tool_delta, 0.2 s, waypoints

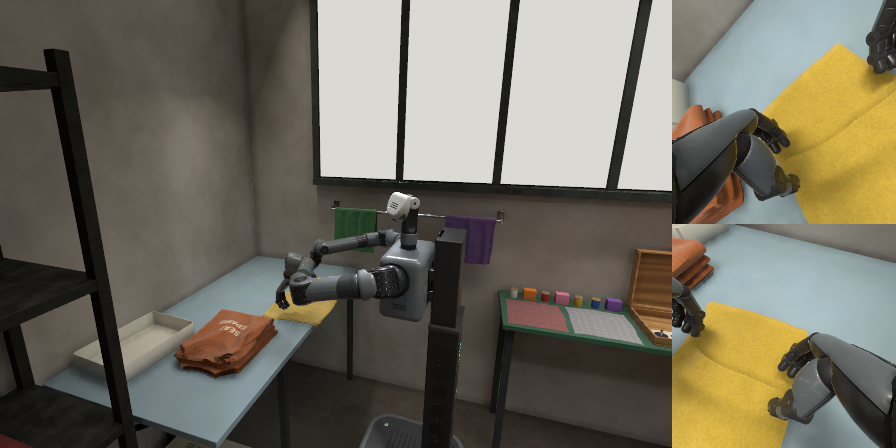R -146 814 1790, 20 84 -51, -86 40 32, 42, tips 17 18 124, 26 76 124, 6 76 124, -15 76 121. L -215 812 1607, 34 92 -18, 87 -39 -32, 42, tips 16 -18 123, 26 -75 124, 6 -76 124, -15 -76 121. Base. Camera 1680, 0 26 97, 100 1 0

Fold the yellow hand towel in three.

R505517490493493498500t500501500i500499500m500500500r500500500 L497483490507501500501t500501500i500501500m500500500r500500500
